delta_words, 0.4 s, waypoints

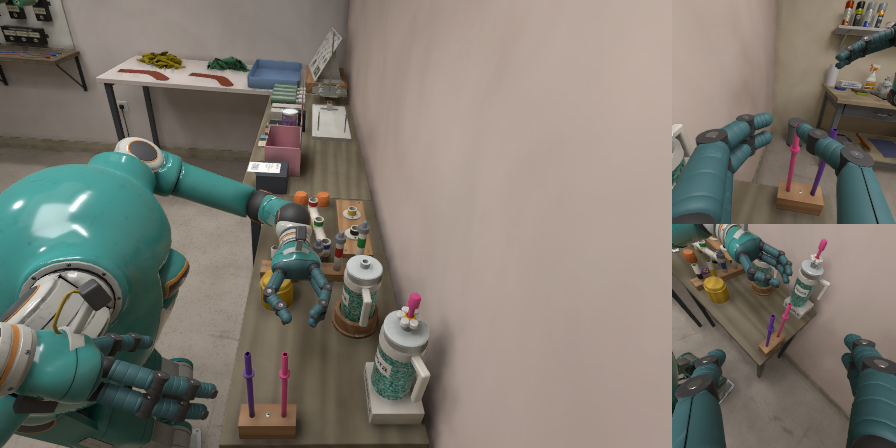R -164 413 266, 61 67 43, 72 -25 -65, 126, tips 0 -75 146, 12 74 147, -12 74 147. L -16 473 414, 14 10 -98, -99 -3 -15, 26, tips 0 22 146, 12 -21 146, -12 -21 147. Base. Camera 718, 5 57 82, 100 -9 0

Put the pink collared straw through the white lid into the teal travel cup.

R right 0 L left 16 down 13 near 27 tipnear 3 cw 3 tipright 2 open 1t500500500i500500501m500500501 B500500500
